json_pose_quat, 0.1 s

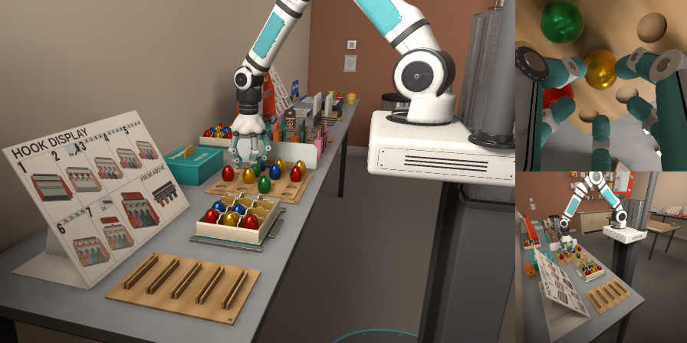R 525 -156 88, 0 0 -100, 2 100 0, 51, tips 0 -33 147, 31 -11 147, 19 27 147, -20 27 146, -32 -10 146. Base. Camera 170 1031 467, 25 -91 -32, -96 -27 1
{"arm": {"position": [0.525, -0.156, 0.088], "rotation": [0.000, -0.010, -1.000, 0.001], "gripper": 0.051, "thumb": [0.000, -0.033, 0.147], "index": [0.031, -0.011, 0.147], "middle": [0.019, 0.027, 0.147], "ring": [-0.020, 0.027, 0.146], "little": [-0.032, -0.010, 0.146]}, "base": [0.000, 0.000, 0.000]}

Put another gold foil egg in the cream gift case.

{"arm": {"position": [0.525, -0.155, 0.070], "gripper": 0.042, "thumb": [0.000, -0.028, 0.147], "index": [0.025, -0.009, 0.147], "middle": [0.016, 0.022, 0.147], "ring": [-0.017, 0.024, 0.146], "little": [-0.028, -0.009, 0.146]}}
